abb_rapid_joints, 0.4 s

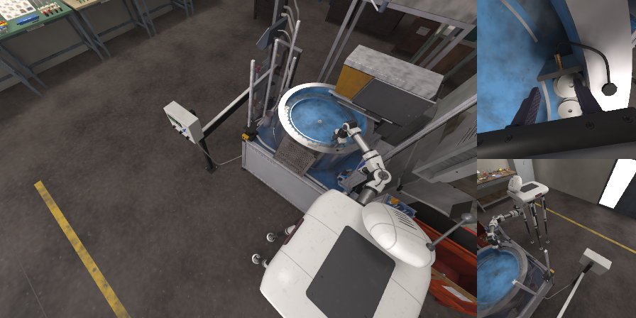R joints 6 101 -91 66 -80 92 -75, 809 296 107, 2 1 -100, -70 -71 -2, 54. Torso joints 659. Base. Camera -214 325 1235, 34 33 -88, 68 -73 -1
MoveAbsJ [5.8,101.3,-91.5,65.9,-80.0,92.1,-75.0], vmax, fine, tool0;
g_MoveTo 54.4;
Set_torso [658.5];
Set_base [0.0,0.0,0.0];

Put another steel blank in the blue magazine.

MoveAbsJ [2.2,100.7,-92.1,60.0,-80.4,92.4,-77.3], vmax, fine, tool0;
g_MoveTo 54.3;
Set_base [-0.1,-0.1,0.0];
